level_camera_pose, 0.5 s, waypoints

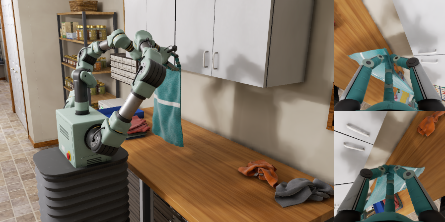R 54 224 1558, 69 57 44, -48 82 -32, 0, tips 0 -10 148, 5 3 147, -5 6 147. L -82 225 1766, 69 57 45, 47 -82 32, 0, tips 0 9 147, 5 -6 146, -5 -5 147. Base. Camera 765, 0 28 96, 100 -1 0
R513556640569557544452582468000t500500500i500500500m500500500 L480556691569557545547418532000t500500500i500500500m500500500 B500500500

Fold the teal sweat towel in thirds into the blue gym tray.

R514556639569557544452582469027t500524485i474484477m527482477 L480556691569557545548418532024t500478486i475517479m526518478 B503557500
